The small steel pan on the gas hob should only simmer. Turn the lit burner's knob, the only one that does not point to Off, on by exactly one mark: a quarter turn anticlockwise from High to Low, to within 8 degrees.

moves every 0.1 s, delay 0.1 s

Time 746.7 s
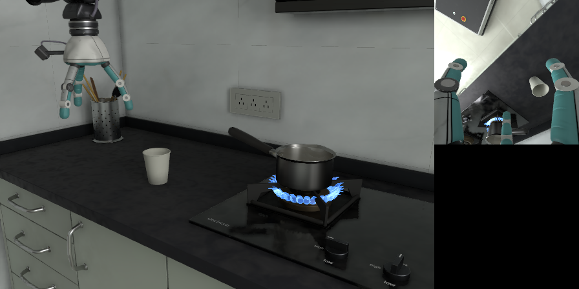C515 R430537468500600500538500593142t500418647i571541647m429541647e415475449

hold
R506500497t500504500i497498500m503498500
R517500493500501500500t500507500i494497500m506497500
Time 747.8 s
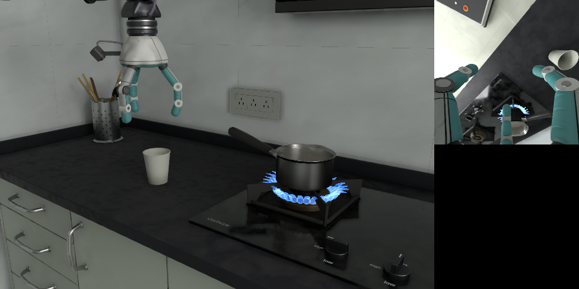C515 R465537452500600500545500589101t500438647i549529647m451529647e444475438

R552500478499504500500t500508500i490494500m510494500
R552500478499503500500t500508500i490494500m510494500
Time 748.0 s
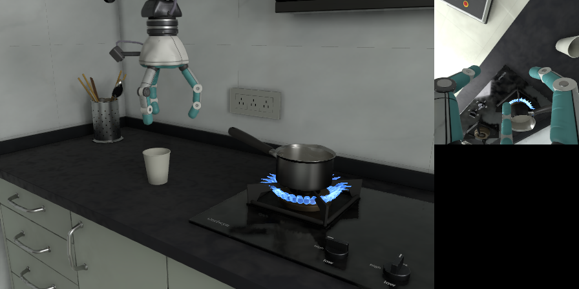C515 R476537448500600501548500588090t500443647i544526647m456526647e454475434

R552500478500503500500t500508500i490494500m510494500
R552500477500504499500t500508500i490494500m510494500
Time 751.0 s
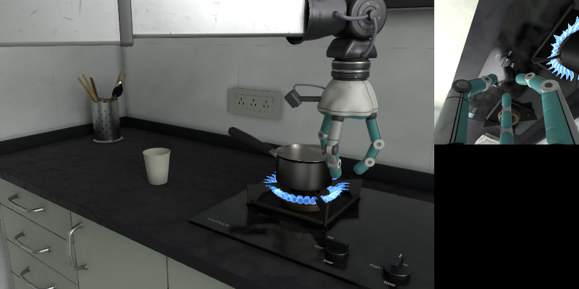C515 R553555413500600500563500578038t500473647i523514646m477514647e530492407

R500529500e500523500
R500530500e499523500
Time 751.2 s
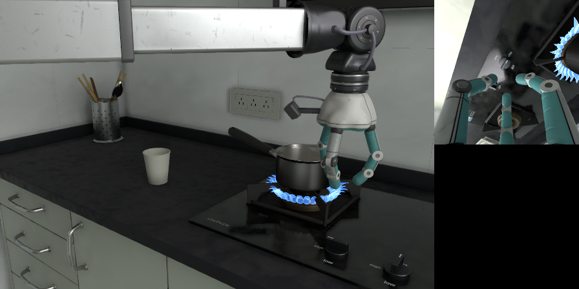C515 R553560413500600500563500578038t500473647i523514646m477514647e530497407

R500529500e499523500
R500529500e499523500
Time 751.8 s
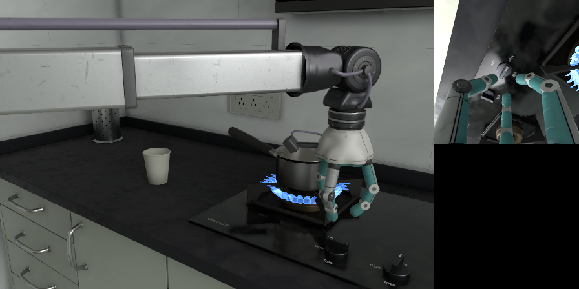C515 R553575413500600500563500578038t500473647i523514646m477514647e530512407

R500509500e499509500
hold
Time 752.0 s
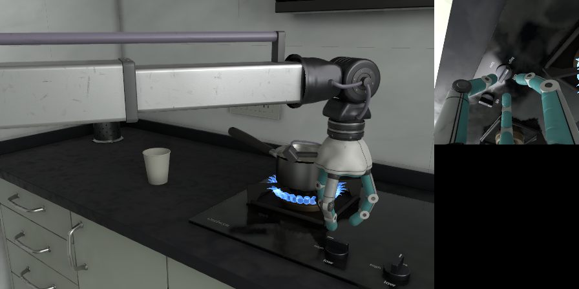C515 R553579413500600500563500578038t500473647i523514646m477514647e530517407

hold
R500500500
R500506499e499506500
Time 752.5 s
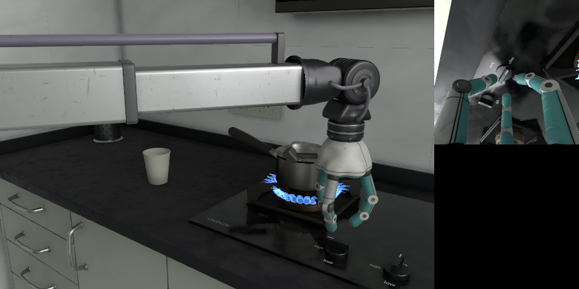C515 R553579413500600500563500578038t500473647i523514646m477514647e530518407

R500523500e500523500
R500518500e500518500
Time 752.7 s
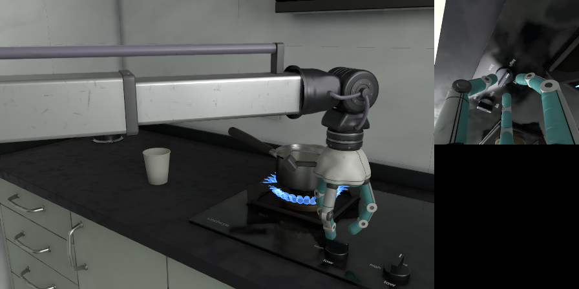C515 R553584413500600500563500578038t500473647i523514646m477514647e529522407

R500509500
hold
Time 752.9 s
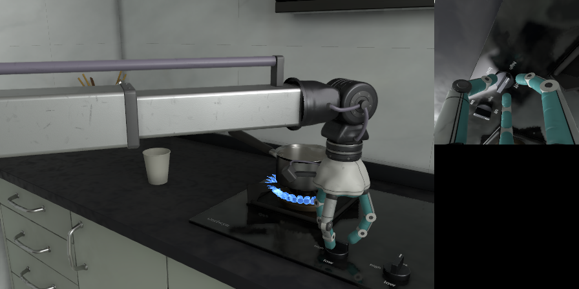C515 R553588413500600500563500578038t500473647i523514646m477514647e530526407

hold
hold
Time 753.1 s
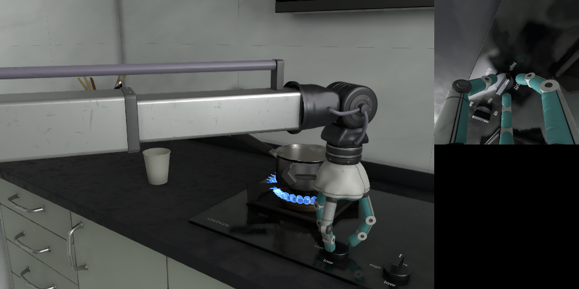C515 R553589413500600500563500578038t500473647i523514646m477514647e530527407

hold
R499500500t500504500i498498500m502498500
Rt500507500i495497500m506497500
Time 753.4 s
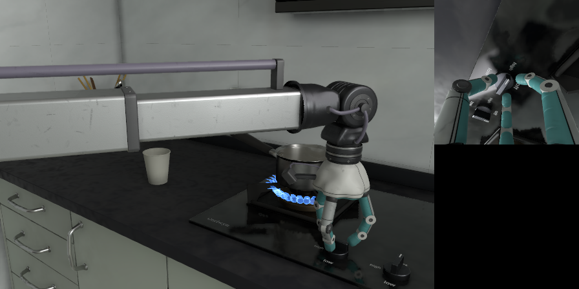C515 R553588413500600500563500578038t500473647i523514646m477514647e530527407

R499500501t500510500i492495500m508495500
Rt500505500i490495500m509495500
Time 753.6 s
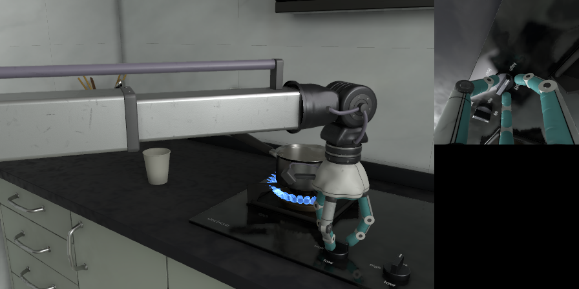C515 R553588413500600500563500578030t500478647i521512647m480512647e529527407

Rt500506500i495498500m505497500
Ri496498500m504498500
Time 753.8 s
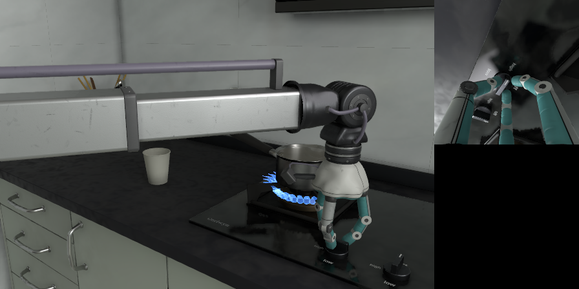C515 R553588414500600500563500578019t500482647i515509647m485509647e529527407

Rt500505498i496498498m504498498
Rt500507496i492495495m508495495
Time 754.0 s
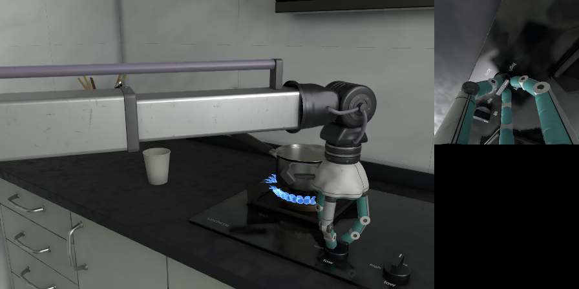C515 R553588414500600500563500578016t500484647i514508647m487508647e529527407

Rt500508495i491494494m509494494
R500500500500499500500t500509496i493495496m507495496
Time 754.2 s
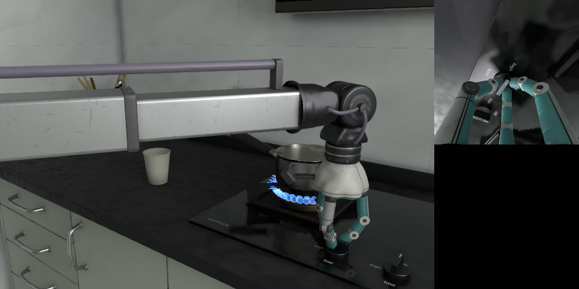C515 R553588414500600500563500578011t500485646i510507645m490507645e529527407

R499500500500493500500t500510495i494494496m507495496
R499500500500484500500t500511495m506494497
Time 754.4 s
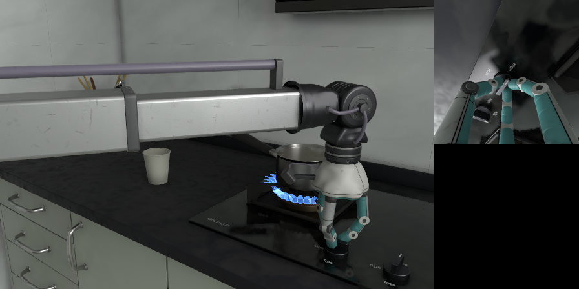C515 R553588414500600500562500579009t500485646i509507644m491506644e529527407

R498500500500474500500t500511495i495493497
R498499499500466500500t500512495
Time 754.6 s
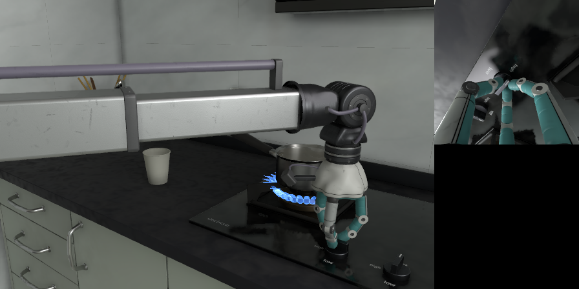C515 R553589414500600500550500587008t500485646i508508644m492506644e529527407

R498499498500462500500t500511495i497491497
R498500498500461500500t500510495i500489497
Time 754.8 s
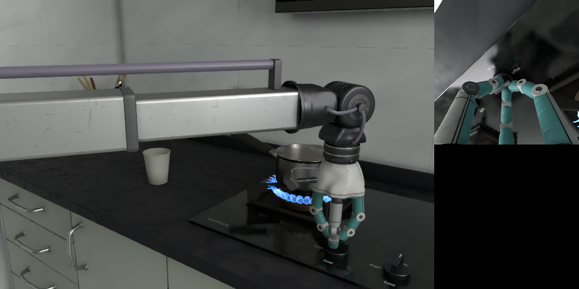C515 R552588414500600500527500596008t500485646i506509644m491505644e529527407

R499500498500461499500t500509496i501490498m503497498
R499500498500462499500t500508496i502491499m501497499
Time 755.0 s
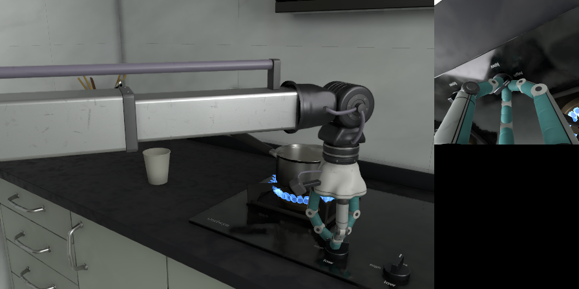C515 R552588413500600500499500600007t500485646i507508644m492505644e528527407

R499500498500462500500i503492499m500498499
R500500498500461500500t500508496i502493499m499498499
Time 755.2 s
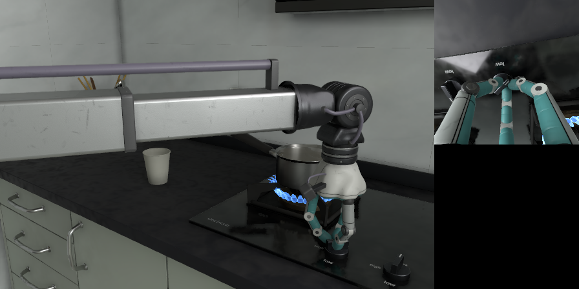C515 R552588413501600500473500596008t500485647i508507644m492505644e528527406

R500500498500461500500i502494499m499498500
R501500498500462500500i502493499
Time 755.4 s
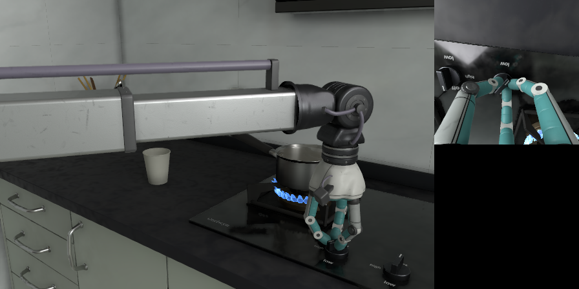C515 R551588412500600500447500585008t500485647i509507644m491506644e528527406

R501500498500466500500t500510495i500492498m501496499
R501500499500472500500i500491498
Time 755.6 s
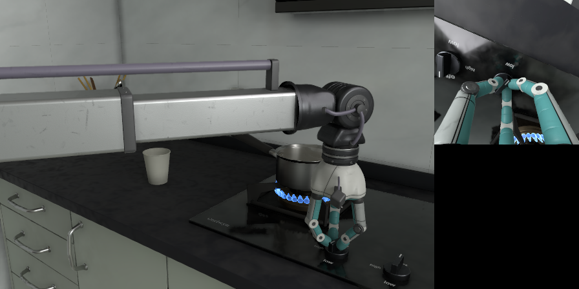C515 R551588412500600500427500569009t500485646i509507644m491506644e528527405

R501500500500479500500
R501500500500485500500i500492498m500496499
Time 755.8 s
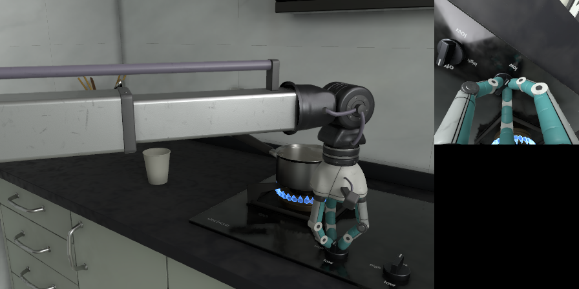C515 R552588411500600500416500554008t500485646i509507644m492506644e528527405

R501500500500492500500
hold
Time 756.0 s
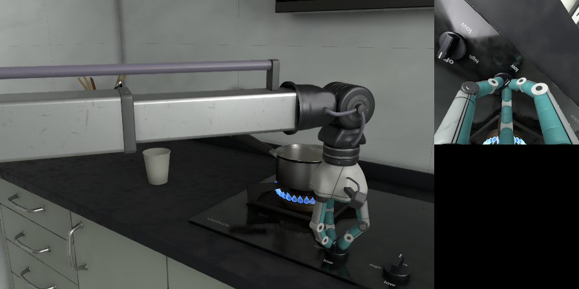C515 R552588411500600500411500546008t500485646i508508644m491505644e528527405

hold
R501500501500501500500t500507497i501493499m500497500
R501500501500502500500t500502499i500498500m500499500
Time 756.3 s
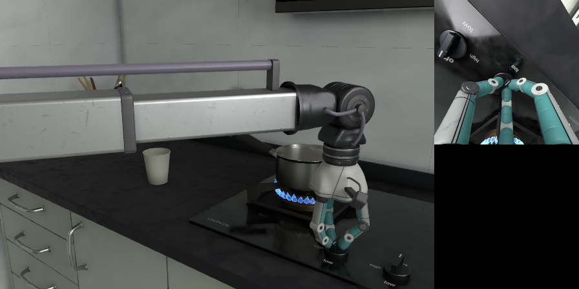C515 R551588411500600500411500545008t500485646i508508644m491505644e528527405

R501500501500503500500t500499500i501500500m499500500
R501500501501504500500i501500500
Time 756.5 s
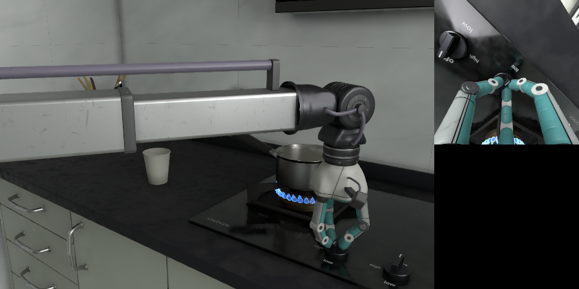C515 R551588411500600500411500546009t500484646i508508645m491505645e528527405

R501500501501504500500t500499500m499500500
R500500500500504500500i502500500m498501500
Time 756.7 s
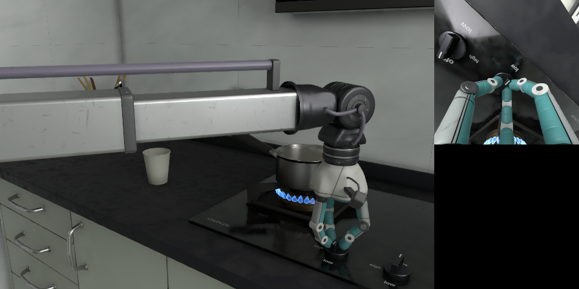C515 R552588411500600500413500548011t500483647i509509645m491506644e528527405

Rt500497500i503501500m496502500
Rt500493500i509503501m490505501
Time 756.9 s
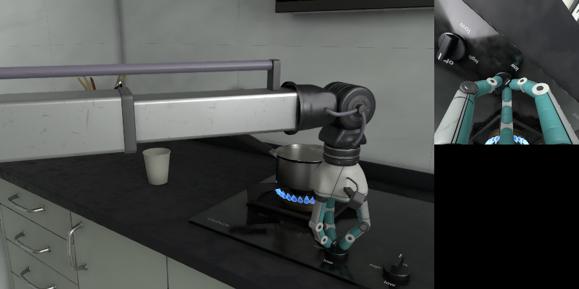C515 R552588412500600500414500551012t500482647i509509645m491506644e528527405

Rt500490500i512505502m488506502
Rt500489500i513506502m487507502
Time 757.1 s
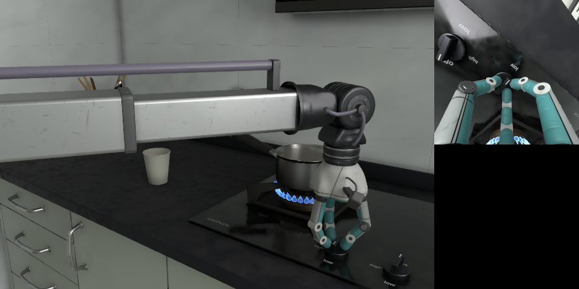C515 R552589412500600500414500551018t500480647i512510645m487508645e528527405

R500499500t500490500i513506501m488507501
R500496500t500490500i512505501m489507501e499496500
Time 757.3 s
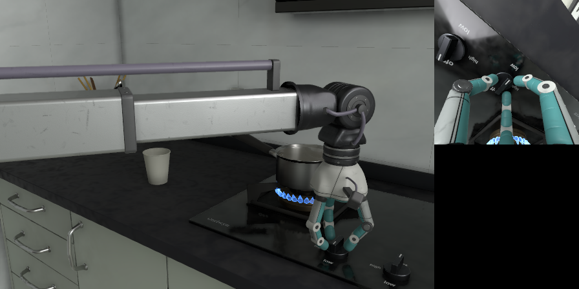C515 R552589412500600500414500551035t500472647i520513646m479512646e528527405

R500490500t500489500i511505500m489506500e499490500
R500482500t500489500i511506500m489506500e499483500
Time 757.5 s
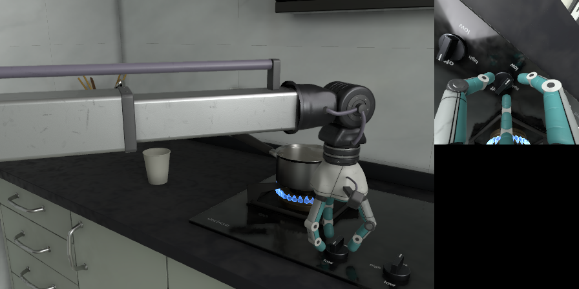C515 R552588412500600500414500551049t500466647i528517647m472516647e528526405

R500474500t500489500i511506500m489506500e499478500
R500469500m493504500e499476500
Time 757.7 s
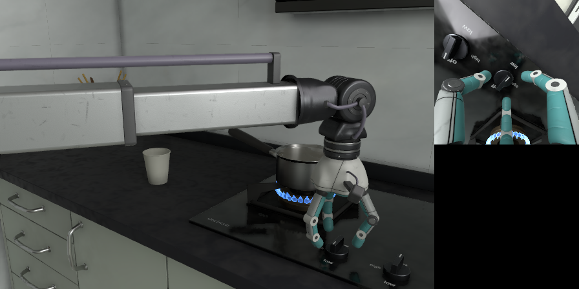C515 R552585412500600500414500551064t500459647i534520647m466520647e528523405

R500470500e499476500
R500470500e499477499
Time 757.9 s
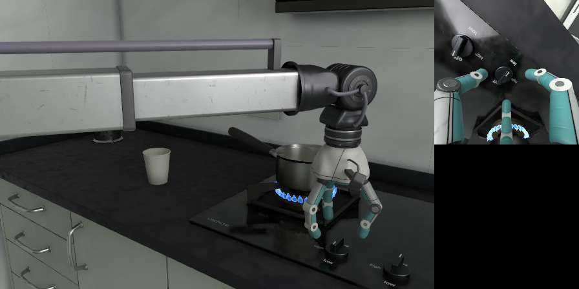C515 R552580412500600500414500551077t500453647i540523647m460523647e528518405

R500469500e499477499
R500471499e499477499
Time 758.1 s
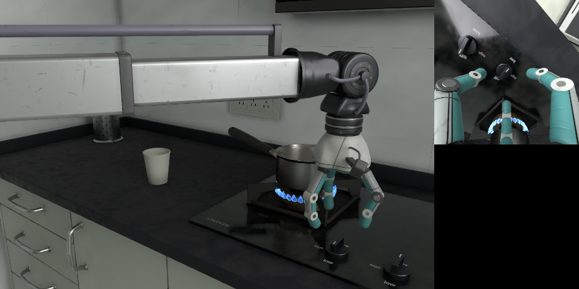C515 R552575412500600500414500551079t500452647i541524647m459524647e528513405

R500470499e499477499
R500472500e499477500
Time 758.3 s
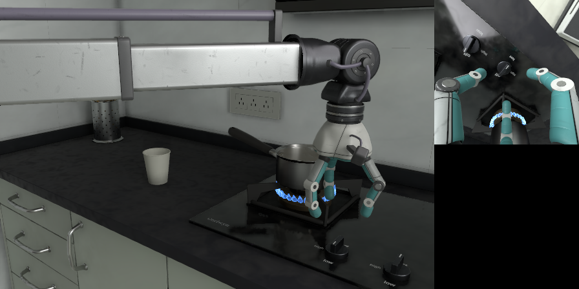C515 R552570412500600500414500551079t500452647i542524647m459524647e528508405

R500477500e499477500
R500485500e499485500
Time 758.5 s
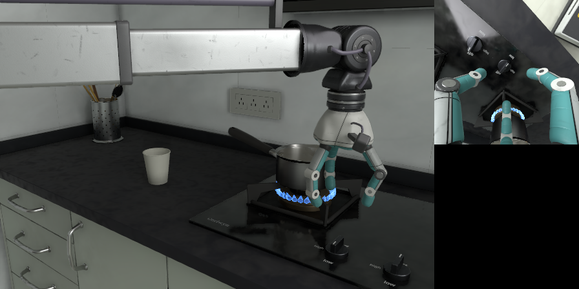C515 R552565411500600500414500551079t500452647i542524647m459524647e528503405

hold
hold
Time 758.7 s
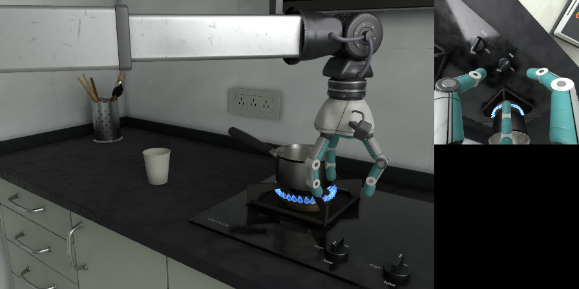C515 R552561411500600500414500551079t500452647i542524647m459524647e528499405

hold
hold
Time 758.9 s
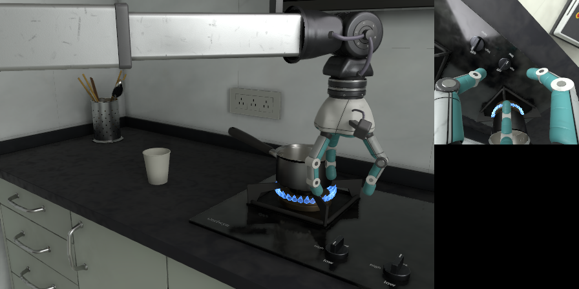C515 R552561412500600500414500551079t500452647i542524647m459524647e528499405

hold
hold
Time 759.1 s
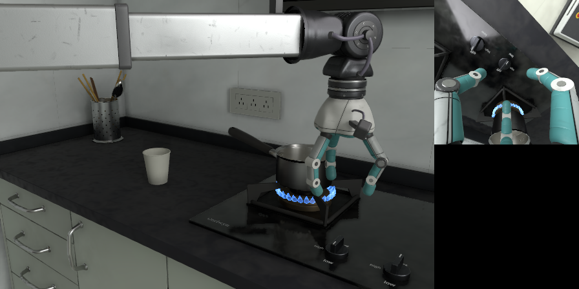C515 R552561411500600500414500551079t500452647i542524647m459524647e528499405

hold
hold
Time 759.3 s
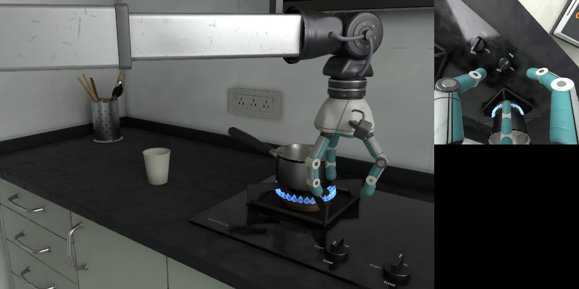C515 R552561412500600500414500551079t500452647i542524647m459524647e528499405

hold
hold
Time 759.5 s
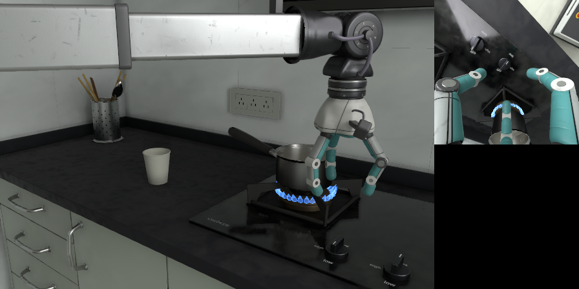C515 R552561412500600500414500551079t500452647i542524647m459524647e528499405

hold
hold
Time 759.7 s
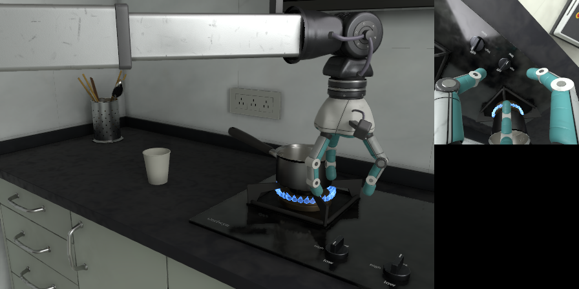C515 R552561412500600500414500551079t500452647i542524647m459524647e528499405

done
